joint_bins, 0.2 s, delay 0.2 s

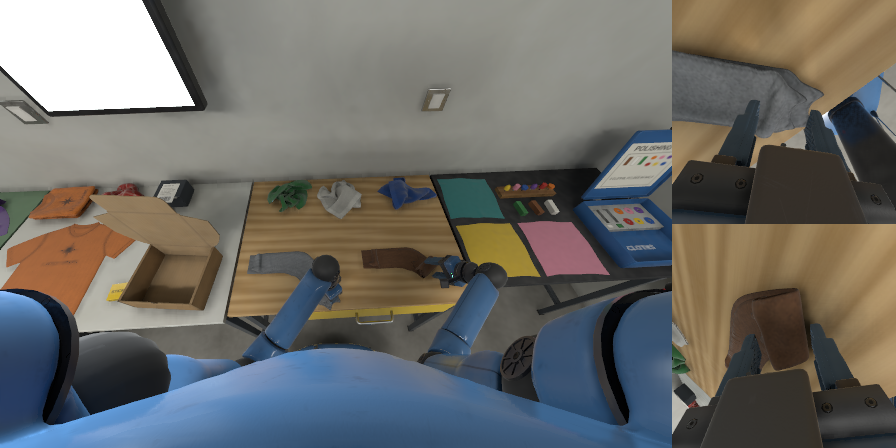R joints 42 -2 98 34 -89 12, 439 -368 843, 45 34 -82, -65 -50 -57, 54. L joints -35 -5 108 0 -103 -16, 343 28 841, 0 0 -100, -78 -63 0, 50. Torso joints 728. Base. Head 0 56. Camera 101 0 1642, 56 0 -83, 0 -100 0

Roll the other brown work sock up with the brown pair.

126 128 126 128 130 129 148 128 128 128 128 128 128 136 128 128 128 128 128 128
